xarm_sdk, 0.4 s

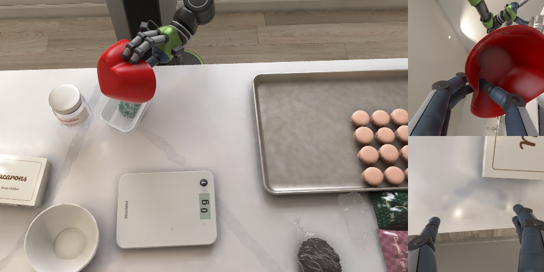R 569 -399 945, 0 0 -100, 100 0 0, 126, tips 0 -75 146, 12 74 147, -12 74 147. L 443 37 1090, 67 -63 39, 33 -22 -92, 1, tips 0 11 144, 12 -7 146, -12 -6 146. Camera 964 164 1791, -43 3 -90, 5 100 1
right.set_servo_cartesian([568.6, -398.7, 944.9, -179.9, 0.0, 90.0])
right.set_gripper_position(850)
right.move_thumb(0.0, -74.8, 145.6)
right.move_index(11.5, 73.6, 146.7)
right.move_middle(-11.5, 73.6, 146.8)
left.set_servo_cartesian([443.3, 37.3, 1090.4, -66.8, 3.2, -131.7])
left.set_gripper_position(4)
left.move_thumb(0.0, 11.3, 144.2)
left.move_index(11.5, -6.6, 145.8)
left.move_middle(-11.5, -6.2, 145.7)

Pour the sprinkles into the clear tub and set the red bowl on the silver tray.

right.set_servo_cartesian([568.5, -399.0, 944.9, -179.9, 0.0, 90.0])
left.set_servo_cartesian([446.8, 35.0, 1101.2, -72.0, 4.8, -134.1])
left.set_gripper_position(0)
left.move_thumb(0.0, -7.7, 135.1)
left.move_index(11.5, 11.1, 136.0)
left.move_middle(-11.5, 9.6, 137.8)
